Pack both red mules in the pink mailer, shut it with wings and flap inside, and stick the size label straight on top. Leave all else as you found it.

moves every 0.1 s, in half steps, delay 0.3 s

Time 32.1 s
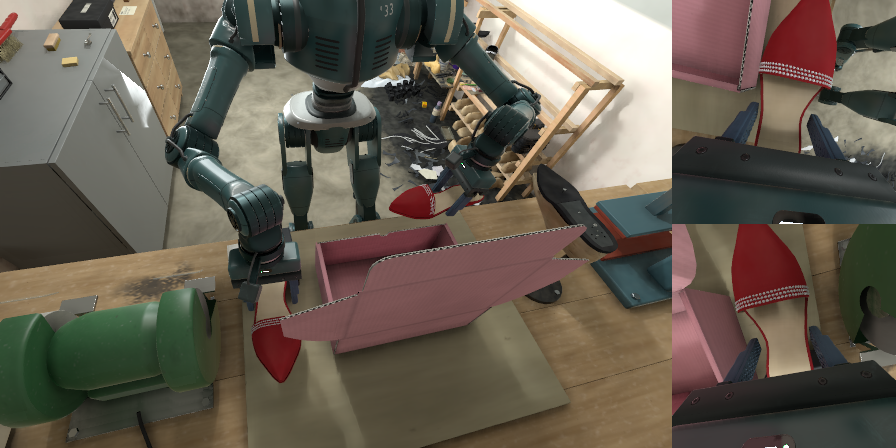C553 R480633306505597476402500483069e436605373 L578631367478597494478501597069e632604428

R537478542498450502500e484478498 L502490486e500484488
R552482519498444502500 L502492484502500500500e500486488
R568488505496438502500 L504494482e498490488
R578490499494436502500 L504494482
R584494497494436504500 L504494482502500502500
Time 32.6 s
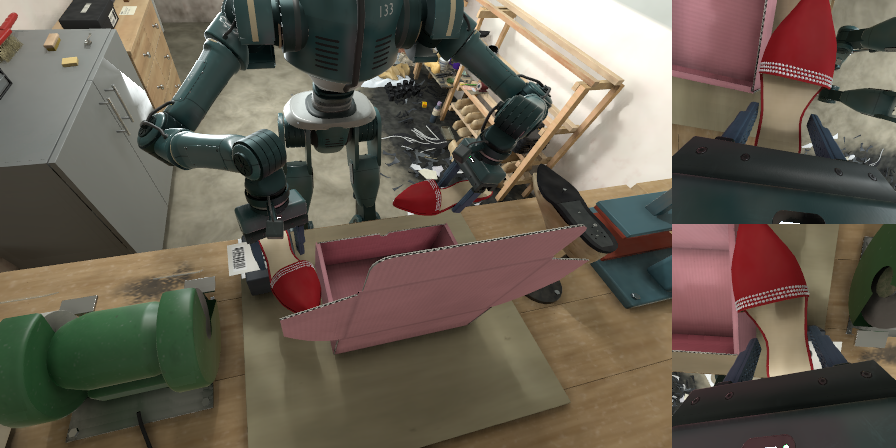C553 R485625322511596476413497450069e424601377 L579625364479598496479499598069e633598423

R590496491494436502500 L504494480
R600498479496436502500 L504494478
R604498469496438502500 L504496480502500500500
R600498465494444502500 L504496482
R596498465494452500500 L504496482e498486488
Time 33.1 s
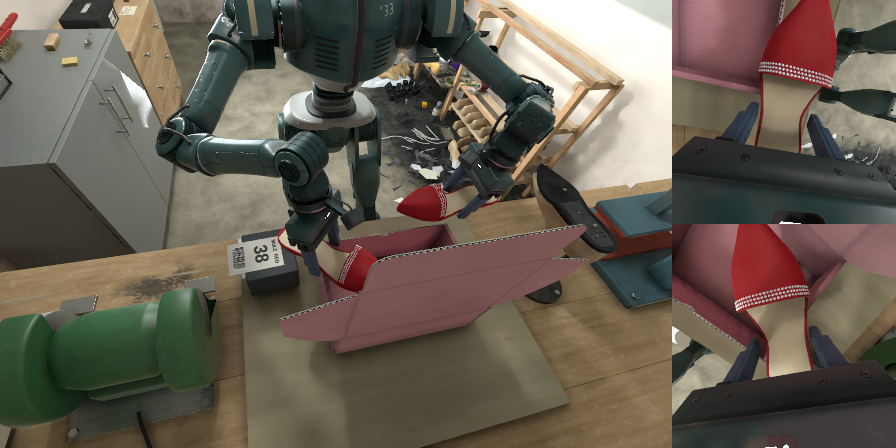C553 R508623321521596482457492410069e436598369 L580624359478597498479497598069e632596420

R590498463496458500500 L502496484500500500500e500480488
R584500461496464500500 L502496486502500500500e500482490
R572500465496472500500 L502496488
R554500473496480500500 L502498492
R528500484498490500500
